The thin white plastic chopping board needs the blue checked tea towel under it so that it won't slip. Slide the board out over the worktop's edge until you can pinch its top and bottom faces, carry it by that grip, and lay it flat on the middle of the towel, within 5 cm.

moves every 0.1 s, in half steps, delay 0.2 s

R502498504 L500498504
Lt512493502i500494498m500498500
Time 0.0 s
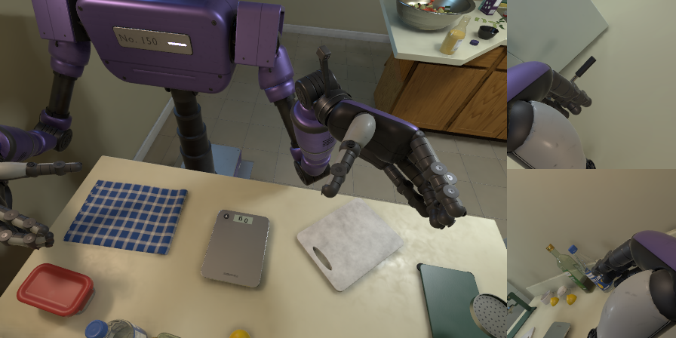C552 R380648345598520503504497400168t526482716i537682718m507683719r478684713l451681680e284714469 L563597315478507403403503522168t526519716i537318718m507317719r478316713l451319680e566709426

R499498503 Lt564454501i503474488m500484498r499493498l499499499
L501498502t600402476i506451471m500460492r498479493l495492495
Lt584361441i509443458m501441479r494449475l489482487
Lt513355419i507460467m501439465r493450471l483468473
Lt466399439i504480481m501467477r494461470l484472474
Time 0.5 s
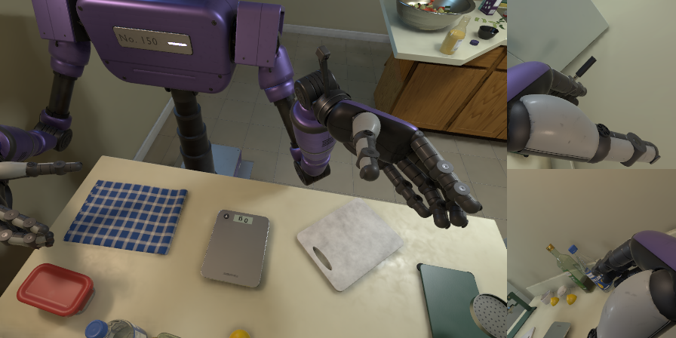C552 R380648345598520503504497400168t526482716i537682718m507683719r478684713l451681680e284714469 L563597315478507403402503522136t617447706i541283701m507285714r476299708l448317679e566709425

Lt468455473i501491490m500482484r497484486l490484483
Lt485490496i500500498m500494494
Lt500501501i498528514m500516511r501509507l500501500
Lt505505503i496570517m500563528r503541523l502516509
Lt508507504i496588500m501598517r506580520l507547515
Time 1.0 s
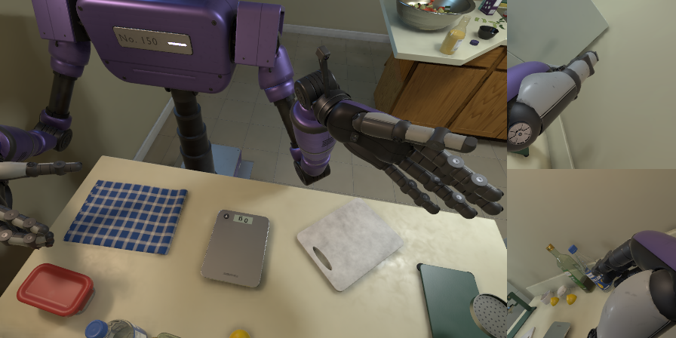C552 R380648345598520503504497400168t526482716i537682718m507683719r478684713l451681680e284714469 L563597315478507403403503522044t603323634i545266688m508240686r470253678l432293659e566709425

Lt508508504i497564485m501584496r505580504l511574504
Lt506504501m500545489r503558489l508560492
Lr501528491l504531490
Lt501501501m500507496r501513496
Lt499501502m500505496r501507496l501506496
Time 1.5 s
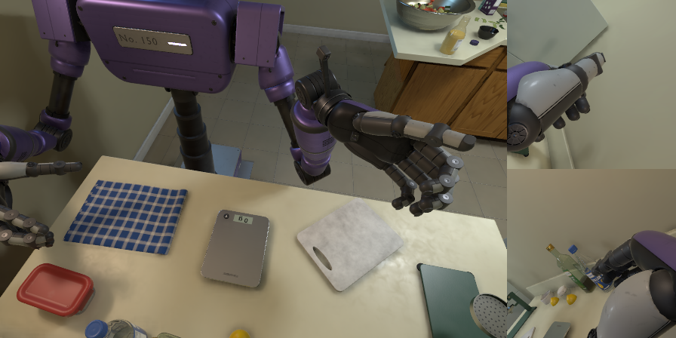C552 R380648345598520503504497400168t526482716i537682718m507683719r478684713l451681680e284714469 L563597315478507403403503522000t613331638i540359683m508348698r476356689l444374664e566709425

R501494502 L502494504e477504492
R501486502e493480490 L502484504r500502498e444504480
R499474503e485464492 L502472504e421494472
R497462504e483450493 L500462504e414482471
R500452504e486444491 L501454506e414470471
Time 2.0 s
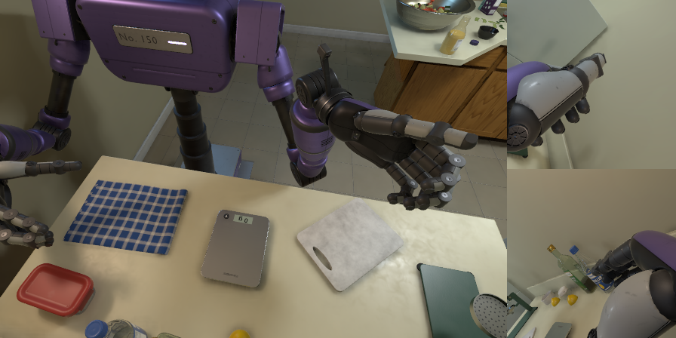C552 R380646345598519503504497400168t526482716i537682718m507683719r478684713l451681680e283713469 L563595315477507403403504523000t612332640i540359683m508353694r477363685l445380660e562709424

R502444504e487440489 L500446504e417460468
R499444503e489440488 L501446502e425456470
R499448503e492444489 L501448502e436456478
R500454504e495448491 L502452504e443460487
R502456504e498450492 L504454503e446462493
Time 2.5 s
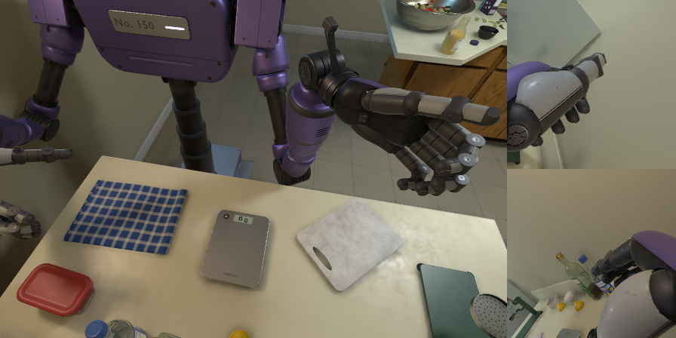C552 R379631345598520503504497400168t526482716i537682718m507683719r478684713l451681680e277695470 L563581316477508403403504523000t612332640i540359683m508353694r477363685l445380660e541696414

R500500500e509502488 L500502491499500498500
hold
L497510474
hold
hold
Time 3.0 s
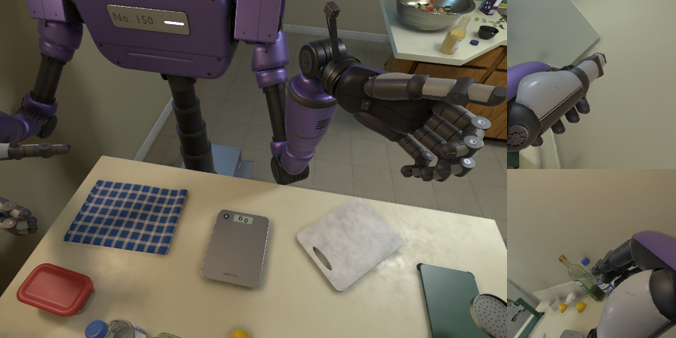C552 R380630346598520503504497400168t526481716i537682718m507683719r478684713l451681680e277694470 L564578319478507403403504523000t613332640i540359683m508353694r477363685l445380660e541695413

L505510497503500496500
L507526492507502492500
L512542489510502485500
L513556491513504482500
L517574486517504477500e539532572
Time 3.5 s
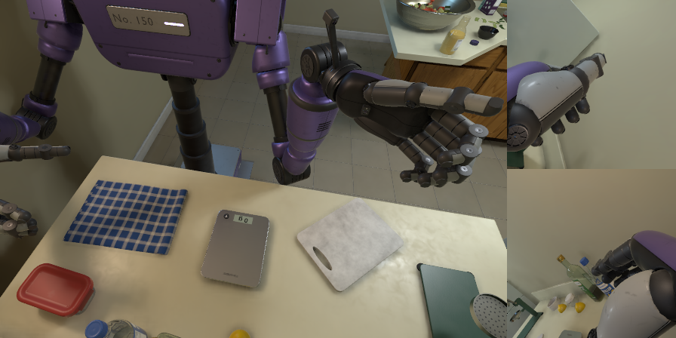C552 R380631345598520503504497400168t526481716i537682718m507683719r478684713l451681680e277695470 L565584318477513404403509524000t613332640i540359683m508353694r477363685l445380660e544697418

L521588480522502473500e547530579
L521592480522502470500e546524577
L518592483522504470500e542520573
L517592489523504472500e541514569
L519594492522502473500e539510565
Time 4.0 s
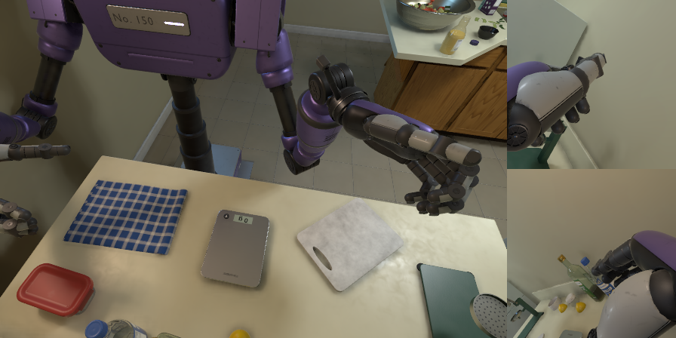C552 R380630345598520503504497400168t526481716i537682718m507683719r478684713l451681680e277694470 L569608313480537409409528532000t613332640i540359683m508353694r477363685l445380660e558704438

R501498502 L515594499522502473500e536508562
L513594502523502472500e536504558
L513592502523502472500e536498554
L513592502522504470500
L513594502523504472500
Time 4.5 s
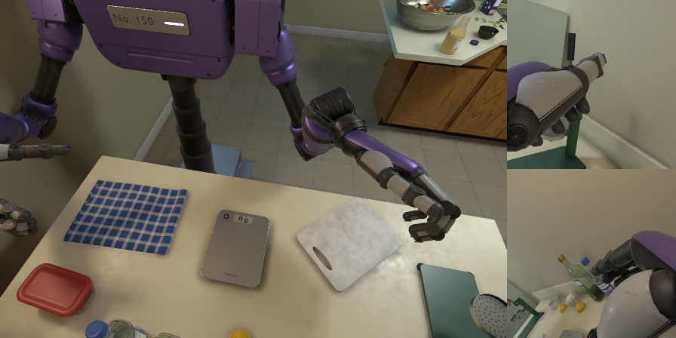C552 R380630345598520503504497400168t526481716i537682718m507683719r478684713l451681680e277694470 L574635312491559420421544542000t613332640i540359683m508353694r477363685l445380660e570705458

L512596501523504472500e532490535
L512594501523504472500e534486529
L510594502523504472500e533484523
L513594502523504472500e527484517
L510596502523504472500e525486509
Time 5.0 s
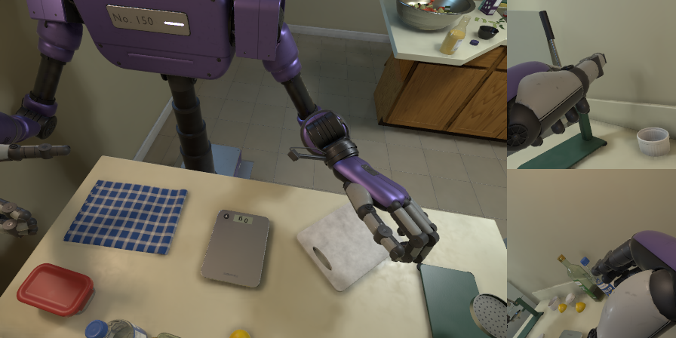C552 R380630345598520503504497400168t526481716i537682718m507683719r478684713l451681680e277694470 L578661312508575434437555555000t613332640i540359683m508353694r477363685l445380660e580703473

L509596500523504472500e524486503
L510596502523504472500e521486498
L509584500521506475500e517488493
L508574502516506480500e512490489
L505552502513504486500e507494483
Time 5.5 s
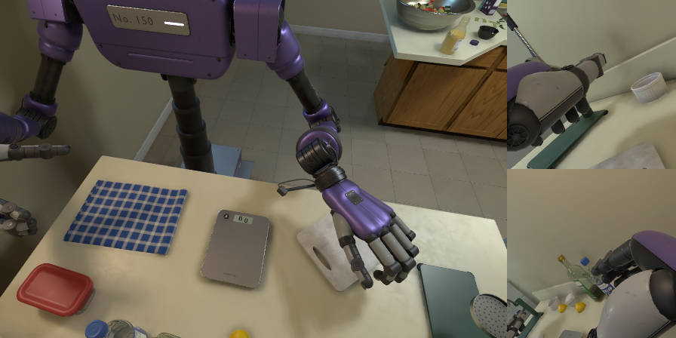C552 R380631345598520503504497400168t526481716i537682718m507683719r478684713l451681680e277694470 L582687313528582450454557568000t613332640i540359683m508353694r477363685l445380660e586699479

L504530503508502494500e502496478
L502510504504500498500
hold
hold
hold
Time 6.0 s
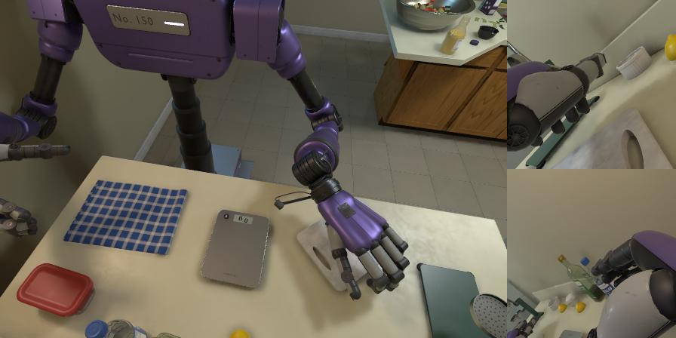C552 R380630345598520503504497400168t526481716i537682718m507683719r478684713l451681680e277694470 L583696313534583455460556572000t613332640i540359683m508353694r477363685l445380660e588698480

hold
hold
hold
hold
L500508504
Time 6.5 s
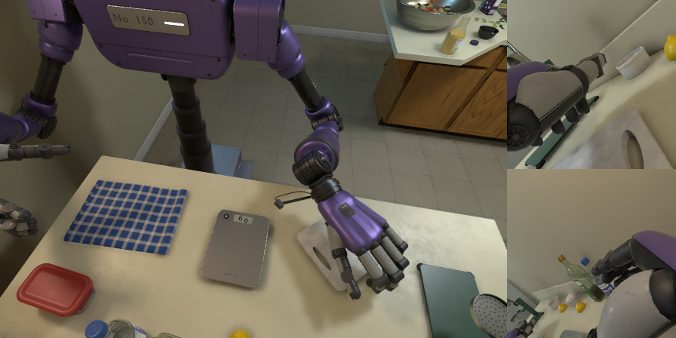C552 R380631345598520503504497400168t526481716i537682718m507683719r478684713l451681680e277694470 L583696313534583455459555573000t613332640i540359683m508353694r477363685l445380660e588698480

L498522505500502500500
L498536505
L500540504
L499536503
L499528503e488508491
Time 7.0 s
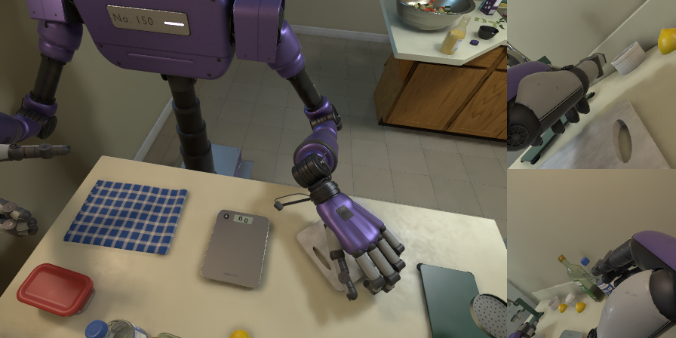C552 R380631345598520503504497400168t526481716i537682718m507683719r478684713l451681680e277694470 L582701314533583455460555573000t613332640i540359683m508353694r477363685l445380660e587699482

L499520503e492504486
L500518504
hold
L501514502m501504501
Lm501505502
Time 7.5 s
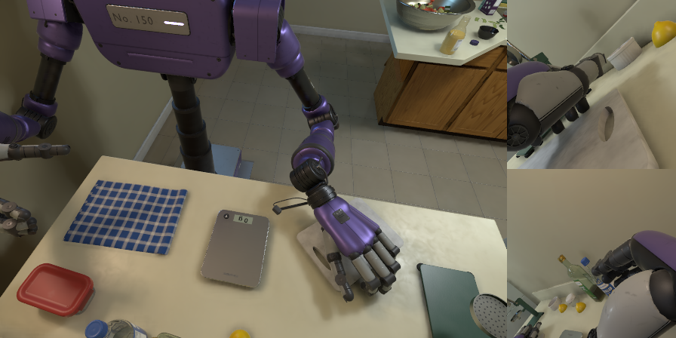C552 R380630345598520503504497400168t526481716i537682718m507683719r478684713l451681680e277694470 L582706314534582454461557572000t613332640i540359683m508349693r477363685l445380660e585700486

hold
Lm501506502
L500512504m501506502
L496510509m501507502
L488508520504506503500m500508501
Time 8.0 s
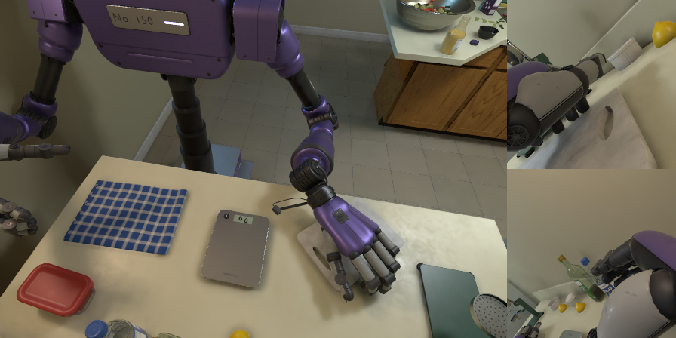C552 R380630345598520503504497400168t526481716i537682718m507683719r478684713l451681680e277694470 L582705314534582454461557572000t613332640i540359683m509350694r477363685l445380660e584701486

L478508530504510503500
L469508544505516502500m500510499
L462508552504522503500i500501500
L461508559504528503500m501509499e552454554
L462510564504530503500i500502500e560442556
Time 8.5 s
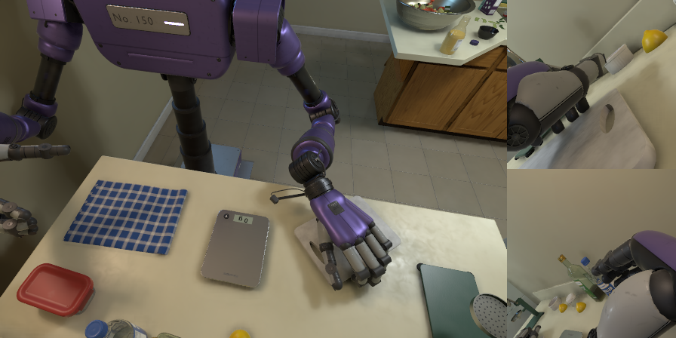C552 R380631345598519503504497400168t526481716i537682718m507683719r478684713l451681680e277694470 L575705322529582450469557576000t613332640i540358684m508353695r477363685l445380660e589697497

L464510565504530503500e560436556
L465510566505530504500m500505500e551436557
L469512569506530503500e531450558
L474512571506530503500m500504500e516460559
L478510569504528503500e518458554
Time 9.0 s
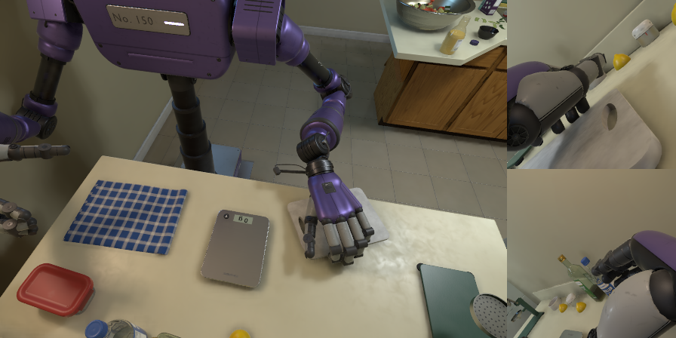C552 R380630345598519503504497400168t526481716i537682718m507683719r478684713l451681680e277694470 L565705338514582444493557582000t613332640i540359684m509354694r477363685l445380660e601680521

L485510565504526503500m500504500e535438540
L489510560504522503500i500502500m500503500e549422524
L494510556506520503500e555416509
L494510548505518502500e552424495
L496510539505516502500m500503500e549434485
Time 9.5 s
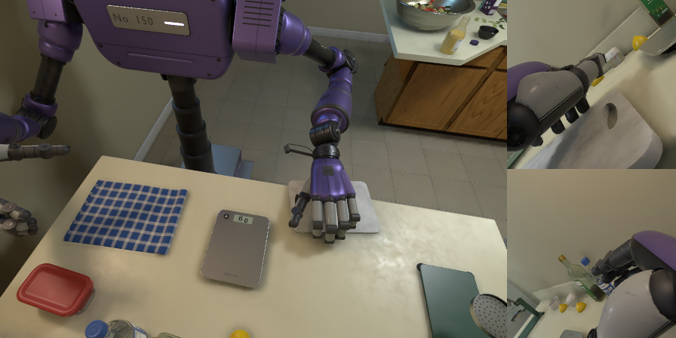C552 R380630345598519503504497400168t526481716i537682718m507683719r478684713l451681680e277694470 L559705354500582442513557581000t613332640i540359684m508354694r477363685l445380660e607661540

L497510529505510502500m500502500
L501508518507506501500i501502499
L501508511m501502500
L502508504
L500502496m501503500
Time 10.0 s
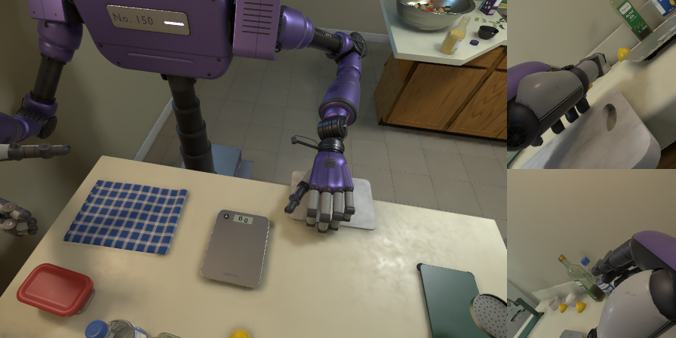C552 R380630345598519503504497400168t526481716i537682718m507683719r478684713l451681680e277694470 L558705360494582443520557580000t613332640i541359683m508353694r477363685l445380660e612650544

L498496488
L497492481i499501501
L496490480i499499501
L499490489m500499500
Lm499498500
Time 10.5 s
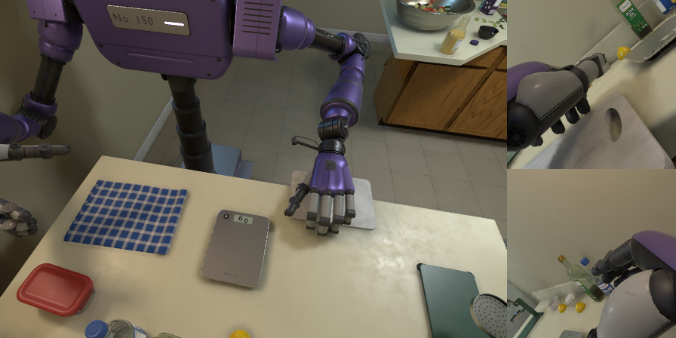C552 R380631345598520503504497400168t526481716i537682718m507683719r478684713l451681680e277694470 L558704356494583445520555581000t613332640i540361684m509356694r477363685l445380660e615648538

L500496504i500499500m499497500
hold
hold
R499490503e498486488 L501492502e505512472
R500478504e492470489 L501480502e500506475
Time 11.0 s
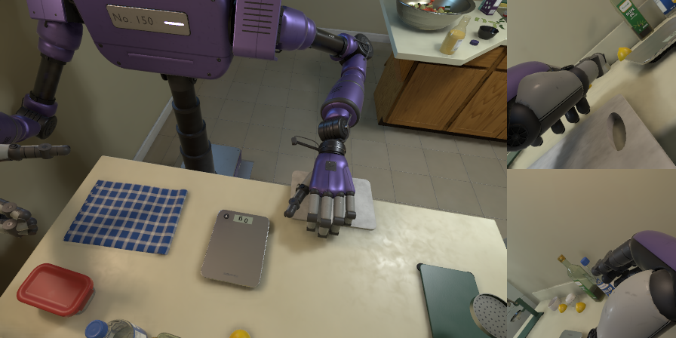C552 R380631345598520503504497400168t526481716i537682718m507683719r478684713l451681680e277694470 L557703356494583445520555581000t613332640i540359684m508353694r477363685l445380660e616648538

R500464504e490452490 L499464503e500496475
R500454504e490444490 L499454503e502484474
R499444503e490438485 L502446504e504480473
R499504498502500499500 L502500504e511510469
hold
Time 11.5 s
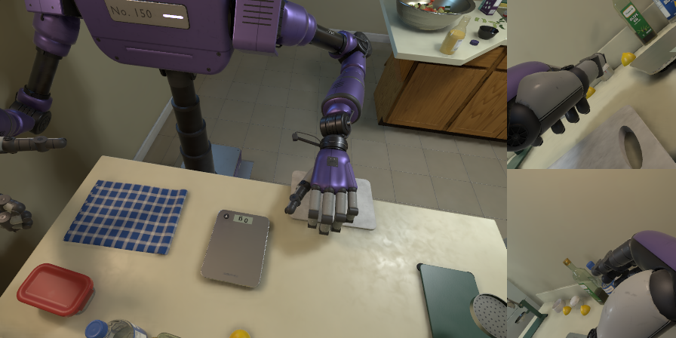C552 R381625346598520503504497400168t526481716i537682718m507683719r478684713l451681680e274688470 L558699356494584446520554582000t613332640i540359684m508353694r477363685l445380660e614647538

R496496502
hold
hold
hold
Re530512484
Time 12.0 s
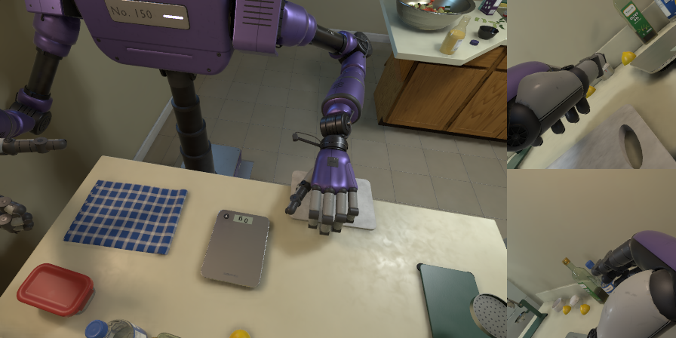C552 R380625345598519504504497400168t526481716i537682718m507683719r478684713l451681680e275688470 L557698355494583445520555581000t613332640i540359684m508353694r477363685l445380660e614646538

Re551522481
Re561526479
Re562524476
Re562522476
Re551514477
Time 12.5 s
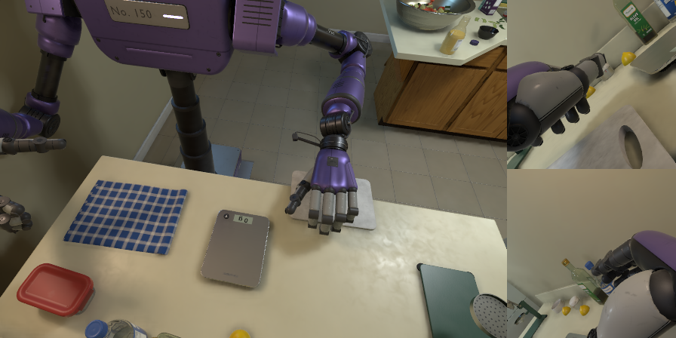C552 R380625345598519503503497400168t526481716i537682718m507683719r478684713l451681680e285694469 L557698356494583445520555581000t613332640i540359684m508353694r477363685l445380660e614646538

hold
hold
hold
L505484509494500501500
L511464517489498501500
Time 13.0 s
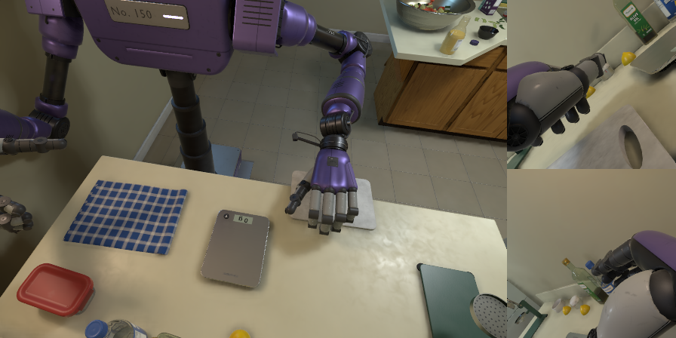C552 R380625345598519503504497400168t526481716i537682718m507683719r478684713l451681680e291696467 L557698355494583445520555581000t613332640i540359684m508353694r477363685l445380660e614646538

L519442526483498502500
L522428529479498502500
L527424529477496503500
L527422529478496505500
L525422530478496505500
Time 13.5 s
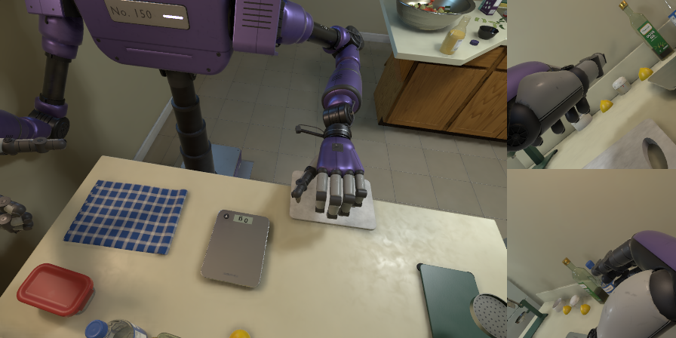C552 R380625345598519504504497400168t526481716i537682718m507683719r478684713l451681680e291696467 L561684360493575434518566573000t613332640i540359684m508353694r477363685l445380660e608646550

L525426530477496503500
L521440523481496503500
L516456517486498503500
L508478507
L504492503
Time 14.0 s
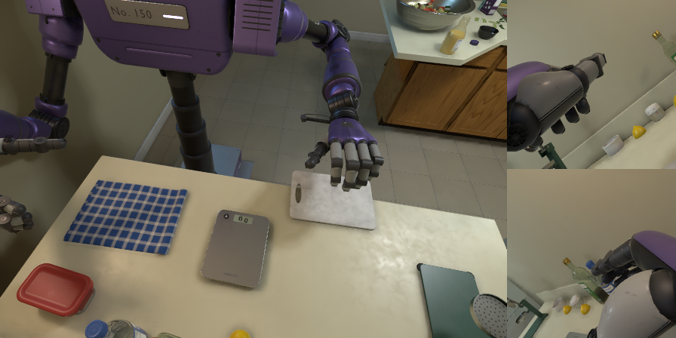C552 R380625345598519504504497400168t526481716i537682718m507683719r478684713l451681680e291696467 L568664366492559420514580558000t613332640i540359684m508353694r477363685l445380660e595646566

hold
hold
hold
Lt513515509i499496511m500499503
L502500504t520562541i499477527m500491511r500494508l500497504
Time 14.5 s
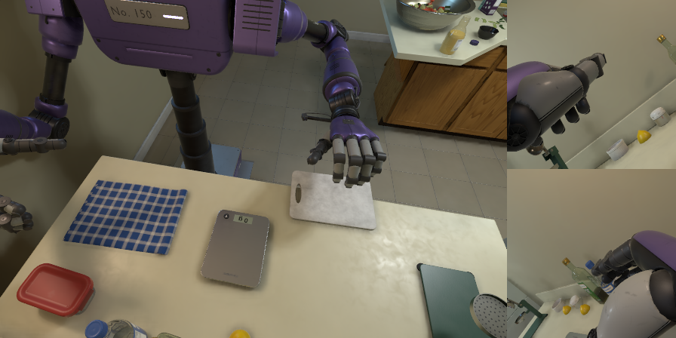C552 R380625345598519504504497400168t526481716i537682718m507683719r478684713l451681680e291696467 L568663366493559420513581558000t613332640i540359684m508353694r477363685l445380660e595647566

Lt492615568i498466531m500481517r500479520l503483519
Lt427647565i498464517m499471519r501464524l504453522
Lt406618535i498488507m499481512r501466516l504444510
L502498504498500501500t425565507i498503503r501483506l503463499
Lt466526496i499502501m500495502r501494501l503493499
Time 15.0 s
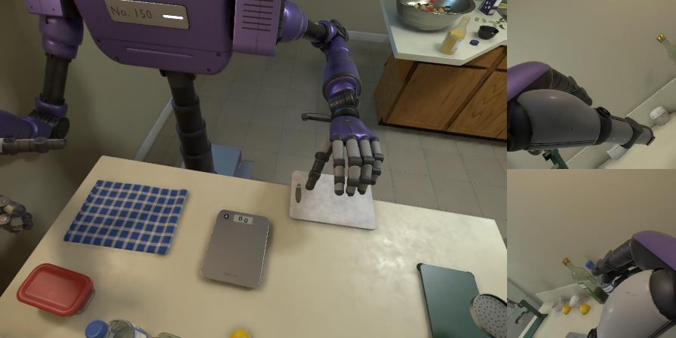C552 R380625345598519504504497400168t526481716i537682718m507683719r478684713l451681680e291696467 L568663366493559420514580558146t562491721i538316717m507322717r478325711l448330683e595646566

Lt487511497i500497499m500495501r500496500l502500500
hold
hold
L507500512498502501500t499497501i500507501m500503500r500505500l501501501
L513500525496504505500t499488501i500516501m500512500r500513500l501508505
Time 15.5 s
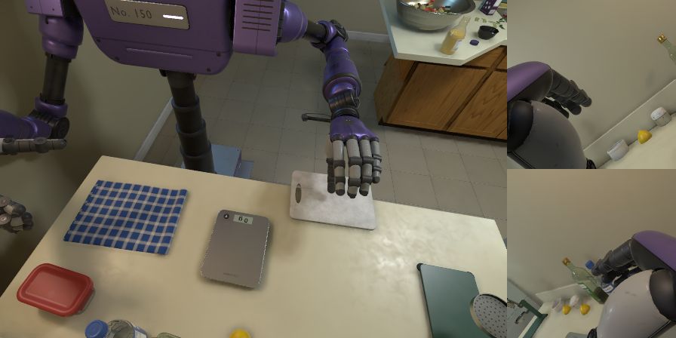C552 R380625345598519504504497400168t526481716i537682718m507683719r478684713l451681680e291696467 L568663366493559419514581557168t527519716i537317718m507317719r478317712l451319680e594647566

L526502545491508509500i500515501m500512500r500513500
L538502559488512511500t500488501i500512500m500512500r500513500l500507504e510458515
L546504568486516512500i500512500m500512500r500513500l500506503e497478515
L548506568487516514500i500511500m500512500r500513500l500508504e487504509
L550508571488518516500i500512500m500512500r500513500l500510504e481520508
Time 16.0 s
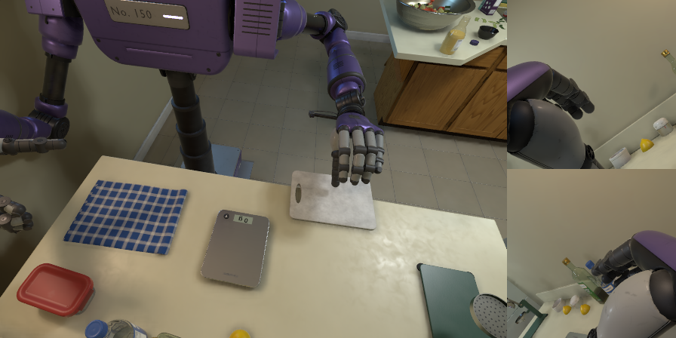C552 R380625345598519504504497400168t526481716i537682718m507683719r478684713l451681680e291696467 L575662378482549415513587548139t526503720i537340720m507335719r478337712l451330686e591637575

L552506579488518516500t500497498i500512500m500512500r500513500l500509504e477534499
L554508584486520517500t500492499i500512500m500512500r500513500l501507503e471554493
L555510582486522517500t500490500i500512500m500512500r500512500l501512502e468576479
L550522571486522517500t500489500i500512500m500512500r500512500l500512501e474592460
L540540558485524515500t500488500i500512500m500512500r500512500l500511500e484600441
